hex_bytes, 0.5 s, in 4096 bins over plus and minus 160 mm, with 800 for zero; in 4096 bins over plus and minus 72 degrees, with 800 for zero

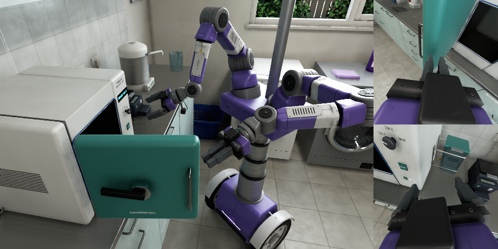R -178 544 978, -91 42 2, -13 -31 94, 94. L 61 487 552, -82 34 -45, -48 0 88, 16. Camera 737, -1 54 84, 100 1 0

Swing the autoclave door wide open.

8008007FF8008008000098EE8DEA5C8E38047ABD4D
